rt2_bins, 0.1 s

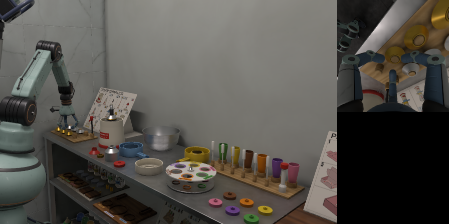R 369 374 55, 0 0 -100, 97 26 0, 39, tips 0 -28 132, 24 14 132, -24 14 132. Base. Camera -517 -1433 567, 68 71 -20, 72 -69 1

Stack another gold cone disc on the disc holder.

0 130 128 124 128 128 128 185 128 128 128 128 128 128 128 128 128 128 128 128
